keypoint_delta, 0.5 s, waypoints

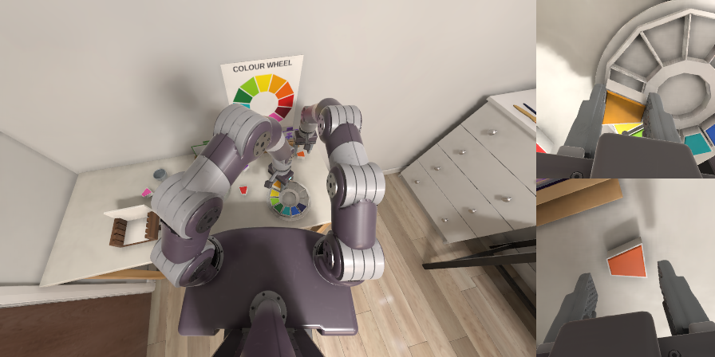R 166 705 561, 0 100 0, 99 0 10, 60. L 49 699 372, 0 100 0, 72 0 -70, 38. Base. Head 0 60. Camera 1560, 0 87 49, 100 0 0

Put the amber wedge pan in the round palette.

R501521502 L500519500496500503505500495
